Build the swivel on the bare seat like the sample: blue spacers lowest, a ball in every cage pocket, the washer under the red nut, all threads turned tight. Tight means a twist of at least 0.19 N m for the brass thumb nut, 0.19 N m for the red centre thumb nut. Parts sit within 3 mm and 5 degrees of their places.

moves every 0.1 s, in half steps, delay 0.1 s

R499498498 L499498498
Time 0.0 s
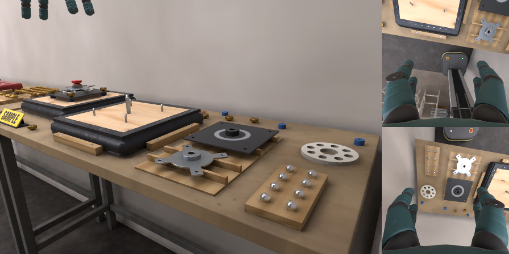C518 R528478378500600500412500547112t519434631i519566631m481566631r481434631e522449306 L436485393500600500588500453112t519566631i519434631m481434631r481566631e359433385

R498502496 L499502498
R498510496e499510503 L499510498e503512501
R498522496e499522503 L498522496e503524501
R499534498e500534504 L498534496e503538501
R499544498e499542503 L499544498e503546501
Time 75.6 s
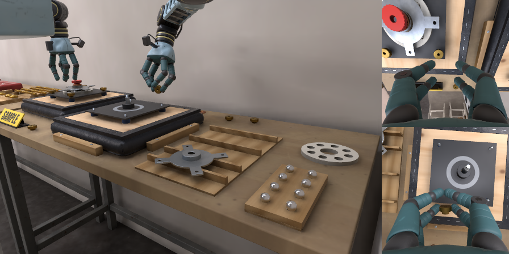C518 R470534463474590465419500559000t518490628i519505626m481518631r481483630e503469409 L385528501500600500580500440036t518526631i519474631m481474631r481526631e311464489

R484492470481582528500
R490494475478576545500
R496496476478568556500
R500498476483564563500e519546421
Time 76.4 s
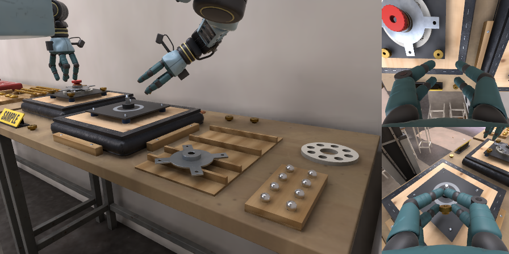C518 R465531454414551499499499600000t518490628i519505626m481518631r481483630e513482381 L386528501500600500580500440036t518526631i519474631m481474631r481526631e311464489

R495508462513564561500e478558377
R493516459515560550500e464558381
R487528453513548537500e459552399
R484538460510532522500e461542432
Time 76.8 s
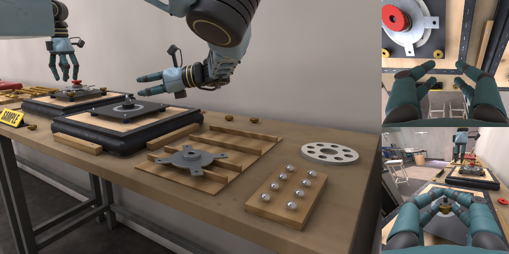C518 R464531449408515537537500593000t518490628i519505626m481518631r481483630e510491359 L386528501500600500580500440036t518526631i519474631m481474631r481526631e311464489

R488542476e468538468
R494532492e477530492
R499518498e488516501
R499506498
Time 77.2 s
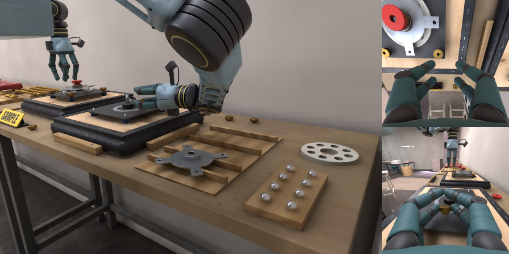C518 R462538444413504550550500587000t518490628i519505626m481518631r481483630e504498351 L386528501499600500580500440036t518526631i519474631m481474631r481526631e311464489

hold
hold
hold
hold
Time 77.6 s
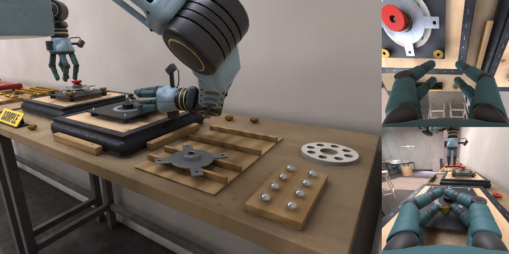C518 R462539444413504550550500587000t518490628i519505626m481518631r481483630e504499351 L386528501499600500580500440036t518526631i519474631m481474631r481526631e311464489

hold
hold
R500500500
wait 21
R498502497
R498506497
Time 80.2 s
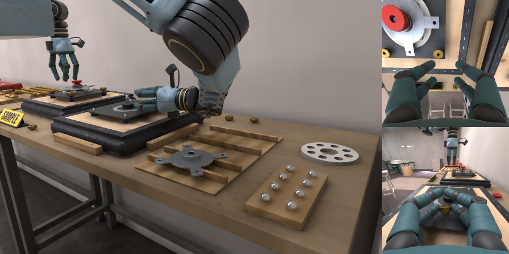C518 R462539445413504550550500587000t518490628i519505626m481518631r481483630e504499351 L386528501499600500580500440036t518526631i519474631m481474631r481526631e311464489

R498508497e490512500
R499506498e489514498
R499504498
hold
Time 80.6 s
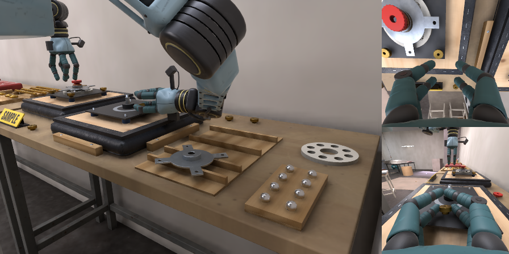C518 R462540444413504550550500587000t518490628i519505626m481518631r481483630e503500351 L386528501499600500580500440036t518526631i519474631m481474631r481526631e311464489

hold
hold
hold
hold
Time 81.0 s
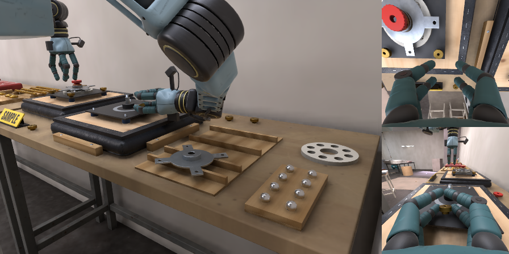C518 R462540444413504550550500587000t518490628i519505626m481517630r481483630e502501351 L386528501499600500580500440036t518526631i519474631m481474631r481526631e311464489

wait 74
Rt500499500i500502501m500488495r500512495
Rt500492502i500510503m500497498r500503498
Rt500486503i500518505m500506500r500494500e493508500
Rt500486503i500519505m500508501r500492501
Rm500509501r500491501
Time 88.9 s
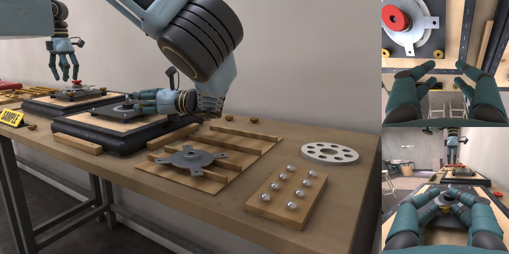C518 R462541444413504550550500587024t518478630i519519630m481521630r481479630e501501350 L386528501499600500580500440036t518526631i519474631m481474631r481526631e311464489

Ri500507501m500506501r500495501
Rm500502500
Rt500499500
hold
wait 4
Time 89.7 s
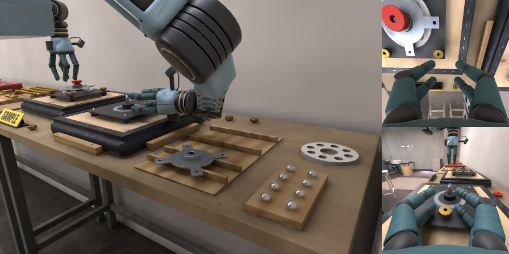C518 R462541444413504550550500587036t518474631i519526631m481526631r481474631e501502350 L386528501499600500580500440036t518526631i519474631m481474631r481526631e311464489

hold
R499488498
R499472498e499498488
R501464497495498489500e506486481
R502468496483494468500e523464484
R503478498471490447500e540440494
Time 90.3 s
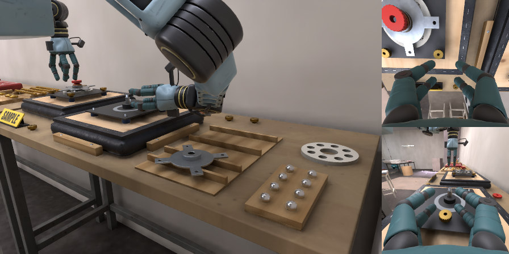C518 R462537444413506549550500587036t518474631i519526631m481526631r481474631e502501348 L386528501499600500580500440036t518526631i519474631m481474631r481526631e311464489

R504486499464488430500
R504492499461488422500
R504494499462488417500
R503496501464488416500
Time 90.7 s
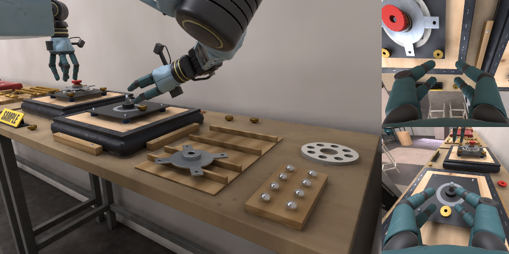C518 R463535444421548537543500590036t518474631i519526631m481526631r481474631e509489349 L386528501499600500580500440036t518526631i519474631m481474631r481526631e311464490

R503496501464488413500
R503498501466488412500
R501498502468488412500
R503502501473490422500
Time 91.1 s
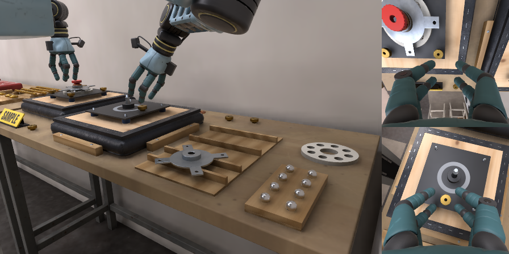C518 R464536443456589516535500594036t518474631i519526631m481526631r481474631e513486363 L386528501499600500580500440036t518526631i519474631m481474631r481526631e311464489

R504506499479492434500e490494602
R508516497486494456500
R510524493
R510522493
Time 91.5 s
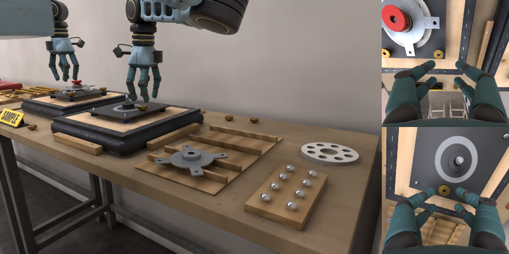C518 R466537444497600502530500595036t518474631i519526631m481526631r481474631e512485380 L385528502499600500580500440036t518526631i519474631m481474631r481526631e311464489

hold
R502506496
hold
hold
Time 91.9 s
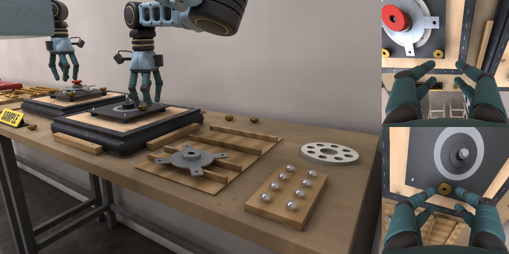C518 R467540443499600501529500596036t518474631i519526631m481526631r481474631e512486381 L386528501499600500580500440036t518526631i519474631m481474631r481526631e311464489

hold
hold
R501498497
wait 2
R502512496499500498500
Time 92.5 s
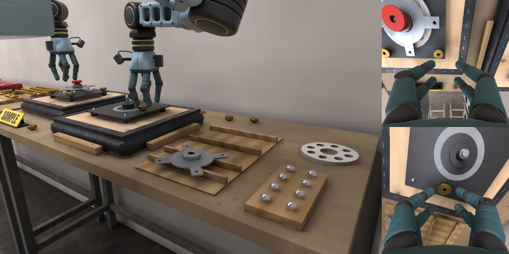C518 R467540443499600500529500596036t518474631i519526631m481526631r481474631e512486380 L386528501499600500580500440036t518526631i519474631m481474631r481526631e311464489

R504522495
R503522493
R502516496
R501508497
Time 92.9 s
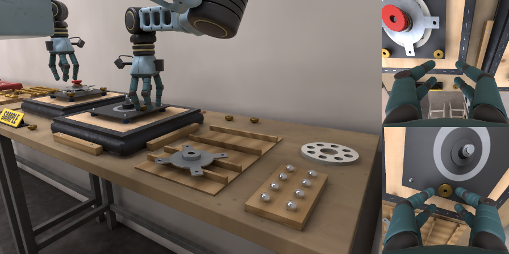C518 R467543443500600500529500596036t518474631i519526631m481526631r481474631e511487380 L386528501499600500580500440036t518526631i519474631m481474631r481526631e311464489

hold
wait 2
Rt500512500i500488500m500488500r500512500
hold
Rt500504500i500497500m500497500r500503499
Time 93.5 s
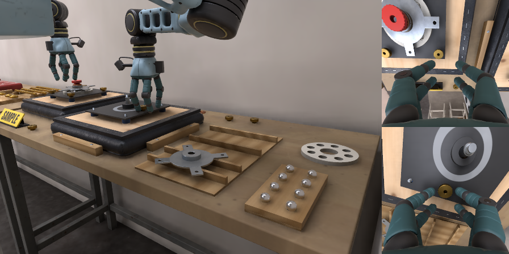C518 R467544443500600500529500596026t518479631i519522631m481522631r481478632e511487380 L386528501499600500580500440036t518526631i519474631m481474631r481526631e311464489

Rt500503499i500493498m500494498r500507498
Rt500507497i500487495m500490496r500511496
Rt500510496i500483493m500485494r500515494
R499488498i500485494m500489495
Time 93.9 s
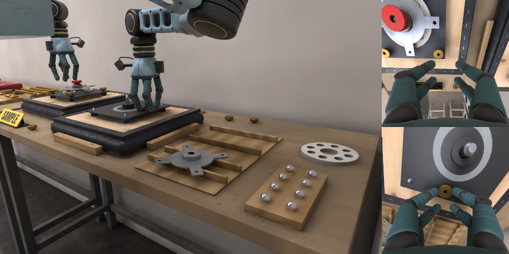C518 R467544443500600500529500596021t518481631i519518631m481515630r481485630e511487380 L386528501499600500580500440036t518526631i519474631m481474631r481526631e311464489

R499468498502498499500t500511496i500483494m500492497r500509497
R482444503502482499500r500505498
R455426512500458500500e496474551
R420430521499432498500e483478585
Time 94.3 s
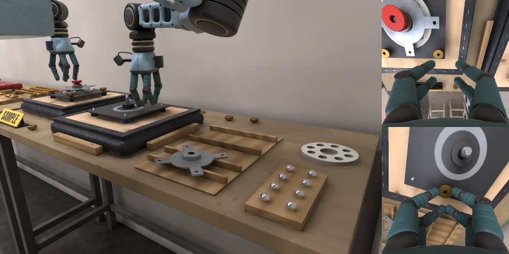C518 R467539443500600501526499597019t518482630i519518631m481507627r481494627e512486381 L386528501499600500580500440036t518526631i519474631m481474631r481526631e311464489

R391454532499412498500e463488608
R373482537499400498500e443498618
R366502539498398501500
R377522534498408501500
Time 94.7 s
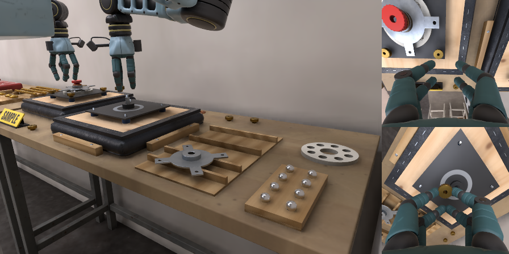C518 R446530449501600500468501595019t518482630i519518631m481507627r481494627e502483404 L386528502499600500580500440036t518526631i519474631m481474631r481526631e311464489

R399540526501430502500
R432550518501454502500
R466550507
R488538501
